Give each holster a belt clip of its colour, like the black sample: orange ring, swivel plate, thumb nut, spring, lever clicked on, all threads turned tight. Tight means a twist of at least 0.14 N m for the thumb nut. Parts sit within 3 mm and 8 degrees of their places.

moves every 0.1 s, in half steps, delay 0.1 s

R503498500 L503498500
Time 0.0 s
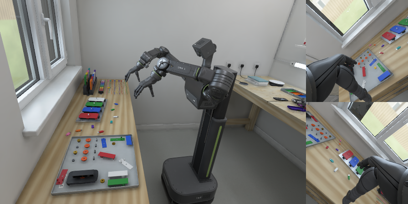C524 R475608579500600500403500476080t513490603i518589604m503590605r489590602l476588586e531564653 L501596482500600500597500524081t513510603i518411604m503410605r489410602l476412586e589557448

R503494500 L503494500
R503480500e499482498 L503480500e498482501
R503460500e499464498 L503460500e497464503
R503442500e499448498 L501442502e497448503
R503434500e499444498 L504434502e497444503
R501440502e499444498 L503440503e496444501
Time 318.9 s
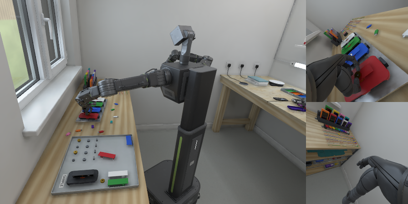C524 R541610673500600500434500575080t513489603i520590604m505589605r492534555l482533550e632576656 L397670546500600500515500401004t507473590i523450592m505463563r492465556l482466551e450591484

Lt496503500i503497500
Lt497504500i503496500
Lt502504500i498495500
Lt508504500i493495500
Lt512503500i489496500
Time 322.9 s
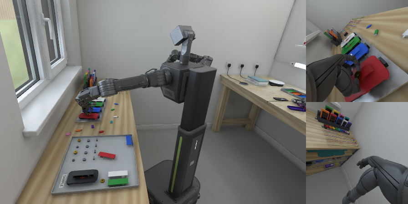C524 R541610673500600500434500575080t513489603i520590604m505589605r492534555l482533550e632576656 L397670546500600500515500401004t506473591i524451592m505463563r492465556l482466551e450591484

Lt498503500i502496500
Lt504503500i498495500
Lt509503500i492495500
Lt512503500i489496500
Lt509501500i492500500
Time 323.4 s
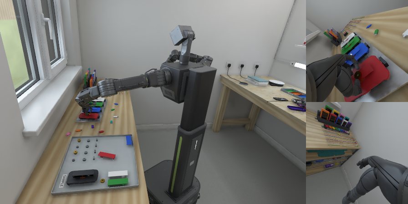C524 R541610673500600500434500575080t513489603i520590604m505589605r492534555l482533550e632576656 L397670547500600500515500401012t510478591i521443592m505463563r492465556l482466551e450591484

Lt504498499i496504499
Lt501495498i500508498
Lt500493498i501508498
Lt499494499
Lt498495499i501505499
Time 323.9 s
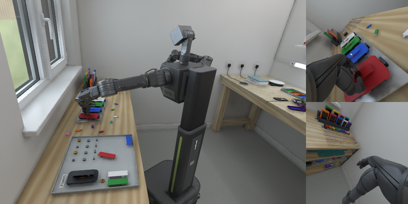C524 R541610673500600500434500575080t513489603i520590604m505589605r492534555l482533550e632576656 L397670547500600500515500401008t516476590i515448591m505463563r492465556l482466551e450591484

Lt497495498i502505498
Lt497494498i503506498
Lt496494498i503506498
Lt496493498i503506498
Lt496493499i502507498
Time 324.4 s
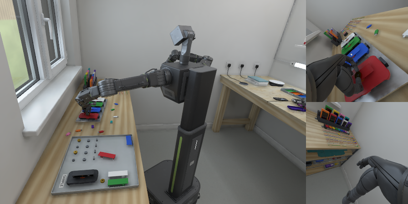C524 R541610673500600500434500575080t513489603i520590604m505589605r492534555l482533550e632576656 L397670547500600500515500401007t512475590i519448592m505463563r492465556l482466551e450591484

Lt497492498i501507497
Li500507497
Lt497499500i503500500
Lt496502500i503497500
Li503495500
